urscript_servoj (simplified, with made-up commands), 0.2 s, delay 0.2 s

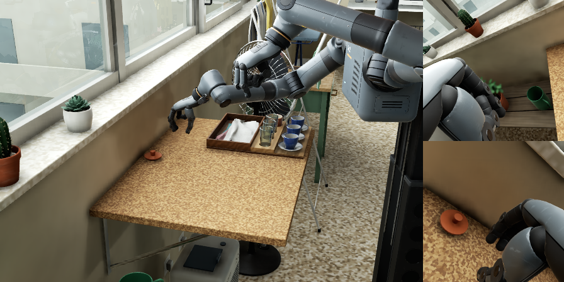R joints 32 33 -36 89 9 -75 61, 678 -216 106, 7 -3 -100, 94 -33 8, 34, tips 17 21 124, 26 71 125, 6 71 125, -13 40 66. L joints 106 116 -84 122 -90 76 -134, 459 313 410, 1 0 -100, -96 -27 -1, 0, tips 23 -44 81, 23 -47 124, 6 -44 75, -13 -40 67. Torso joints 790. Base. Camera 520 1534 794, 2 -92 -39, -100 -3 0
right: servoj([0.5636, 0.5725, -0.6256, 1.5609, 0.1636, -1.3058, 1.0625])
right: rq_move(164)
right: set_thumb([0.017, 0.021, 0.124])
right: set_index([0.026, 0.071, 0.125])
right: set_middle([0.006, 0.071, 0.125])
right: set_ring([-0.013, 0.040, 0.066])
left: servoj([1.8584, 2.0204, -1.4580, 2.1305, -1.5723, 1.3238, -2.3364])
left: rq_move(255)
left: set_thumb([0.023, -0.044, 0.081])
left: set_index([0.023, -0.047, 0.124])
left: set_middle([0.006, -0.044, 0.075])
left: set_ring([-0.013, -0.040, 0.067])
set_torso([0.790])
set_base([0.000, 0.000, 0.0000])

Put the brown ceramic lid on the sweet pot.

right: servoj([0.6969, 0.4688, -0.6910, 1.2675, 0.1571, -1.1230, 1.0319])
right: rq_move(171)
right: set_thumb([0.017, 0.022, 0.124])
right: set_index([0.026, 0.071, 0.124])
right: set_ring([-0.013, 0.040, 0.067])
left: set_index([0.024, -0.047, 0.124])
left: set_middle([0.006, -0.044, 0.076])
left: set_ring([-0.013, -0.040, 0.068])
set_base([0.000, 0.000, -0.0003])
